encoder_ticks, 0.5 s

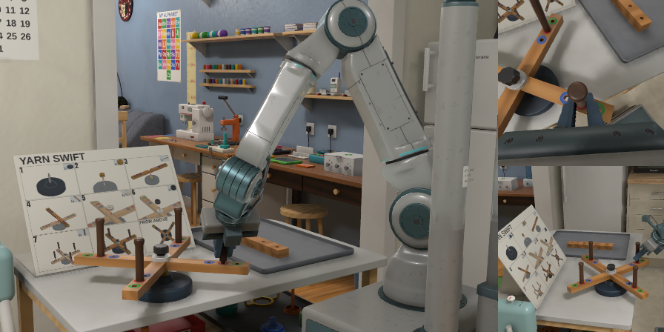R joints -19 21 40 133 107 -55 140, 392 225 941, 56 -27 -78, -43 -90 0, 15. Torso joints 496. Camera -580 978 1310, 75 -64 -15, -64 -76 1
1835,2287,2503,3565,3268,1422,3638,15,496

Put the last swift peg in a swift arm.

1828,2302,2497,3567,3252,1421,3657,0,496
